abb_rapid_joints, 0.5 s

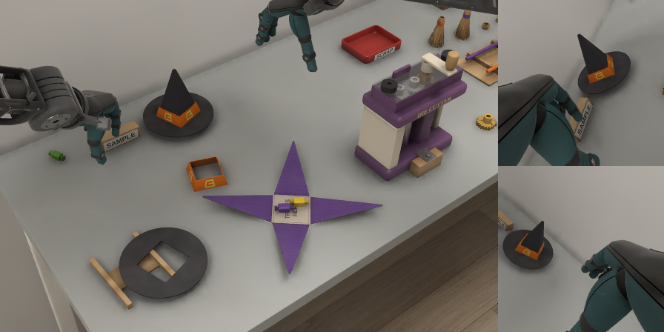R joints -49 16 -18 129 -8 -41 7, 221 -137 171, 1 0 -100, 94 34 1, 96, tips 15 -12 123, 21 106 124, 4 106 125, -13 107 122. L joints -14 53 -53 104 -22 -17 54, 248 192 60, 6 -6 -100, -78 62 -8, 33, tips 16 -14 124, 15 -80 126, 7 -44 74, -10 -40 66. Torso joints 701. Base. Camera -629 335 826, 65 -31 -69, -43 -90 0
T_ROB_R: MoveAbsJ [-49.4,16.2,-18.0,129.2,-7.7,-40.6,6.6], vmax, fine, tool0;
T_ROB_R: g_MoveTo 96.0;
T_ROB_R: Set_thumb [14.9,-12.0,123.1];
T_ROB_R: Set_index [21.1,105.7,124.2];
T_ROB_R: Set_middle [3.9,106.3,125.3];
T_ROB_R: Set_ring [-12.5,106.7,121.6];
T_ROB_L: MoveAbsJ [-13.6,52.8,-53.4,103.7,-21.6,-16.7,53.9], vmax, fine, tool0;
T_ROB_L: g_MoveTo 32.7;
T_ROB_L: Set_thumb [15.5,-14.0,124.5];
T_ROB_L: Set_index [15.3,-79.6,125.8];
T_ROB_L: Set_middle [6.6,-43.9,74.3];
T_ROB_L: Set_ring [-9.8,-40.0,65.7];
Set_torso [701.2];
Set_base [0.0,0.0,0.0];

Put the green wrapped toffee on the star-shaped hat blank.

T_ROB_R: MoveAbsJ [-49.4,16.2,-18.0,129.2,-7.6,-40.7,6.6], vmax, fine, tool0;
T_ROB_R: Set_ring [-12.6,106.7,121.6];
T_ROB_L: MoveAbsJ [17.7,61.1,-80.4,93.4,1.6,-6.3,45.5], vmax, fine, tool0;
T_ROB_L: g_MoveTo 32.6;
T_ROB_L: Set_thumb [15.6,-14.1,124.5];
T_ROB_L: Set_index [15.4,-80.5,125.0];
T_ROB_L: Set_middle [6.7,-43.9,74.4];
T_ROB_L: Set_ring [-9.9,-40.5,64.9];
Set_base [0.1,-0.1,0.0];
